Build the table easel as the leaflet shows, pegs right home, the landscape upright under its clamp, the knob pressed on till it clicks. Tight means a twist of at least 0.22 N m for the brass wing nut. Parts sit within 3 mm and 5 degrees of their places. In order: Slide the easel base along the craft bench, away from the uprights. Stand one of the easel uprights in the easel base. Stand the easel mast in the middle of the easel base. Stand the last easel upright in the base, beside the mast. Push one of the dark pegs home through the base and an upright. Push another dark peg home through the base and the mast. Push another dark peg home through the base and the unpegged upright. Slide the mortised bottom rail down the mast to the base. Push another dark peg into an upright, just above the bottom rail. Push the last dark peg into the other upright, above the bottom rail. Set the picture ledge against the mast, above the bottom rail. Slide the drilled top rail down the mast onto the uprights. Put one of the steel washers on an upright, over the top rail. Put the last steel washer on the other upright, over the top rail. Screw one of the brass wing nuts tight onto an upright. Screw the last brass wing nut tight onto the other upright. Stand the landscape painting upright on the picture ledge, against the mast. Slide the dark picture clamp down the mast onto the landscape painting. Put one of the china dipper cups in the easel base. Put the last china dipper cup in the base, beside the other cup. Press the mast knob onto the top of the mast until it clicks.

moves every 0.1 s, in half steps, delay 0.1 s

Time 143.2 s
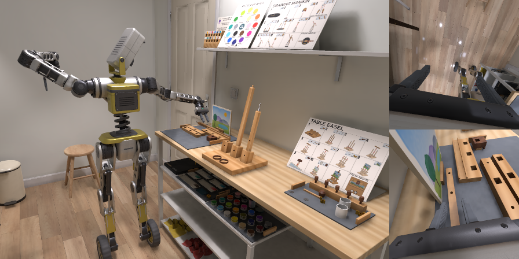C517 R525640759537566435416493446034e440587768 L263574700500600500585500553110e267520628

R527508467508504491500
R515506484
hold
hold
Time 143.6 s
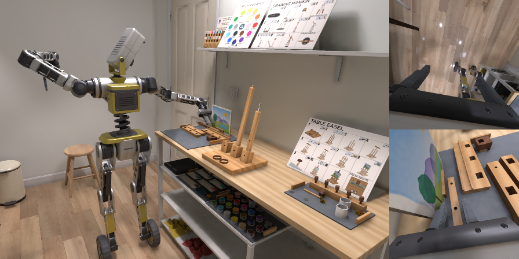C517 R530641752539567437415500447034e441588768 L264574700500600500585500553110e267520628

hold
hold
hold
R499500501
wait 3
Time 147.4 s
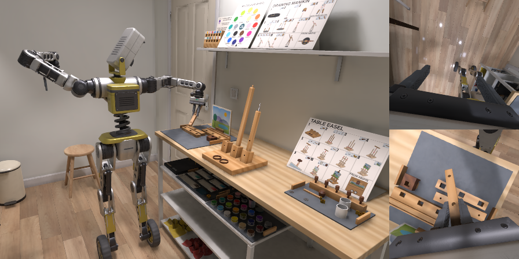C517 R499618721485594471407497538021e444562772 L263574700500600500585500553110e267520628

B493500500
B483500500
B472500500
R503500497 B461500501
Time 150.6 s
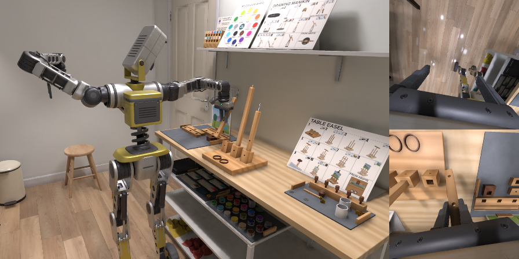C517 R544604634515598514434500575021e512556691 L304574634500600500584500554110e308520562

R540476436527522465500
R533496455519516474500
R524512473511508483500
R512512490505504491500
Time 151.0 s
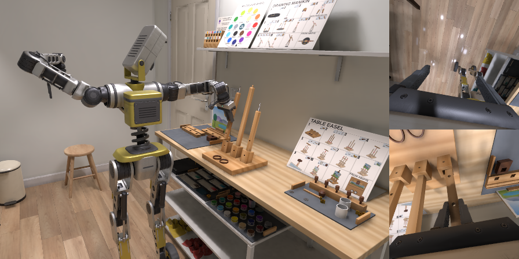C517 R552601622539588526446500584021e523559679 L304574634500600500584500554110e308520562

R504504498
hold
hold
R500500500
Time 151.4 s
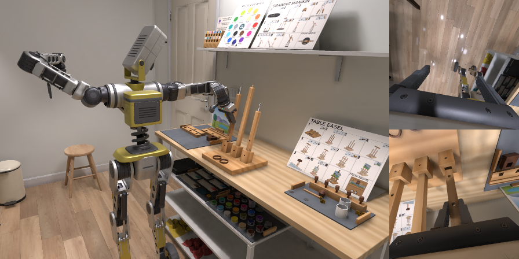C517 R553602621542587527446500584021e523559678 L304574634500600500584500554110e308520562

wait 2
R500502500
R500506500500500497500
R500510500
R499512499
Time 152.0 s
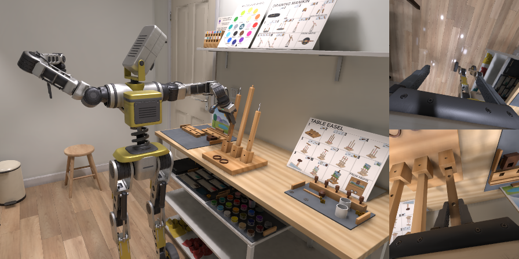C517 R553603621543586527446500584021e523559679 L304574634500600500584500554110e308520562

R499510499
R499510499
R499512499
R499514499
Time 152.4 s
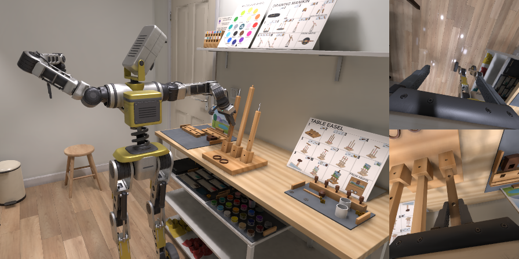C517 R552606621542587527446500584021e523559678 L304574634500600500584500554110e308520562

R499512499
R499510499
R499510499
R499512499
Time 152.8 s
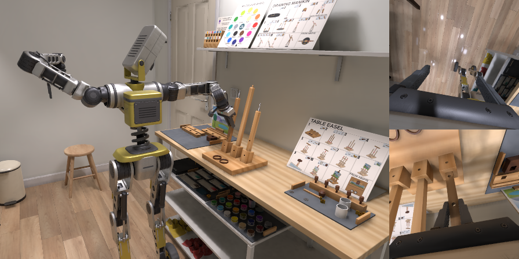C517 R552608621542587527446500584021e523559678 L304574634500600500584500554110e308520562

R499512499
R499510499
R500510500
R500510500
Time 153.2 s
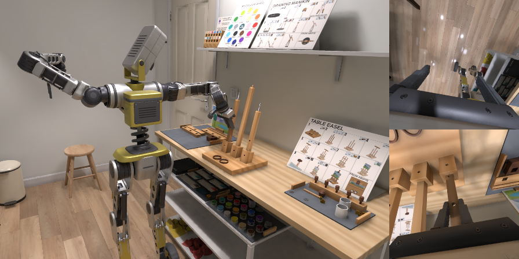C517 R552611620542587527447500585021e524559678 L304574634500600500584500554110e308520562

R499510499
R499512499
R499512499
R499510499
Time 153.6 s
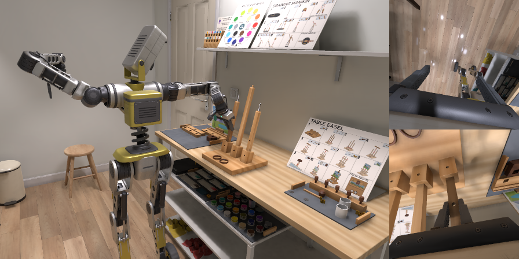C517 R551613620542587527446500584021e524560677 L304574634500600500584500554110e308520562

R499510499
R499512499
R499512499
R499510499
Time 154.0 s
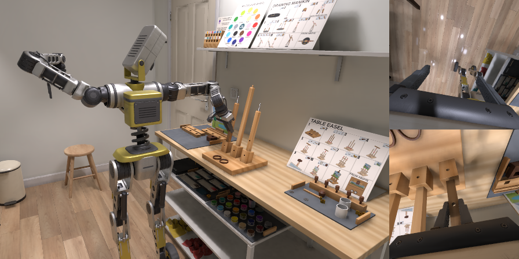C517 R551616620542587527446500584021e524560677 L304574634500600500584500554110e308520562

R499510499
R499510499
R499512499
hold
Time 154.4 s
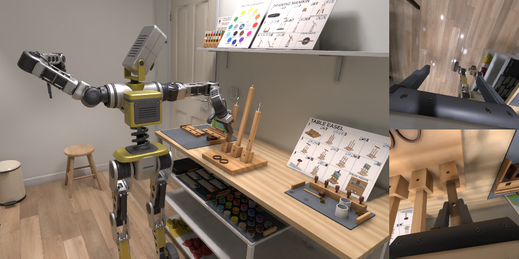C517 R550618620543586527446500584022e525560676 L304574634500600500584500554110e308520562

R500506500
hold
hold
R500500500
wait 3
R500500500500500500510
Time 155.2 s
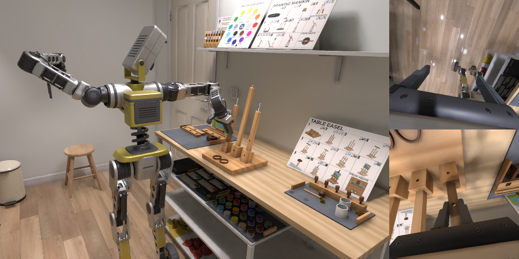C517 R550618620543586527446500584021e525560676 L304574634500600500584500554110e308521562

R500500500500500500508
hold
hold
R497498497
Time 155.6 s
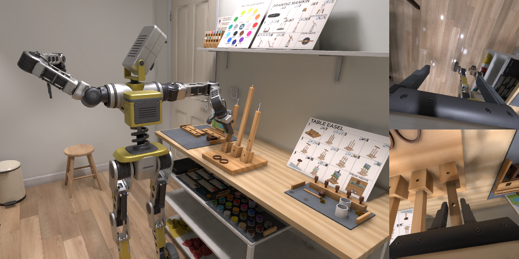C517 R550618620543586527446500584029e525560676 L304574634500600500584500554110e308520562

R487492491
R471478484497498500500
R457458479492494503500
R445442480480486507500
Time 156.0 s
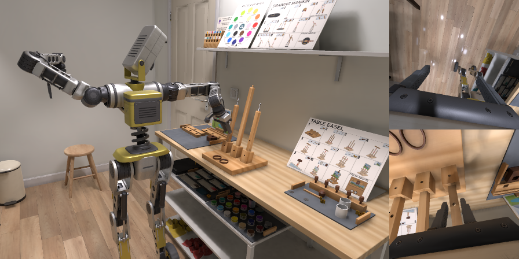C517 R544612617541588525445503583029e526561675 L304574634500600500584500554110e308520562

R439434493461474513500
R438434506448464518500
R441442514446456521500
R446450518449452524500
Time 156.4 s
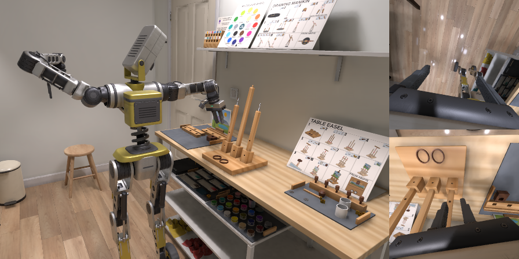C517 R531599617528596502425520563029e516557687 L304574634500600500584500554110e308520562

R453458522450450525500
R459466525453448525500
R464472527459446527500
R472478528463444529500
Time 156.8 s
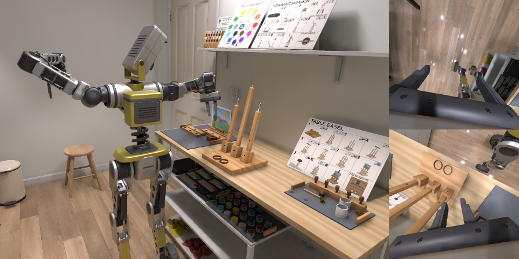C517 R522591622514596476404519521029e497559702 L304574634500600500584500554110e308520562

R479486529466442528500
R484494532470442530500
R490500534476440532500e423522522
R496504534480444531500e433518514
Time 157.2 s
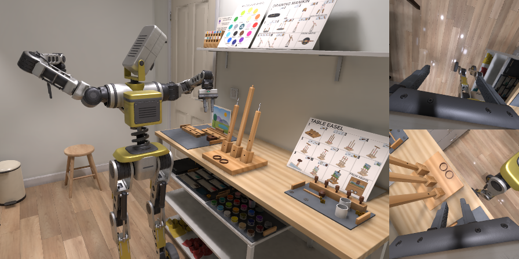C517 R518589629507591459403496474029e478564709 L304574634500600500584500554110e308520562

R501506528487454526500e451506509
R501506520492466520500e468500506
R500504508496484510500e489502501
hold
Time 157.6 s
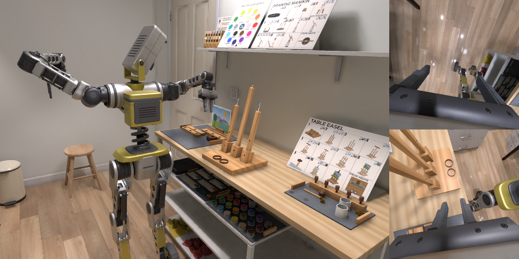C517 R518590633505588454415480451029e470566710 L304574634500600500584500554110e308521562

hold
hold
B499500500
B495500500
R500500500 B489500500
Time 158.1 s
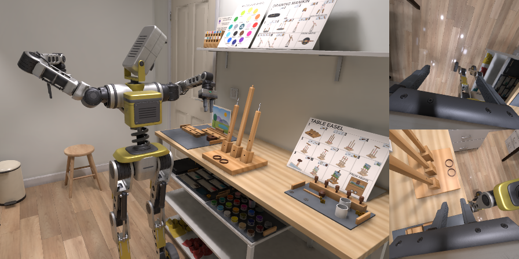C517 R518590633505588454415480452029e471566709 L304574634500600500584500554110e308521561

B482500500
B475500500
B468500500
B462500500
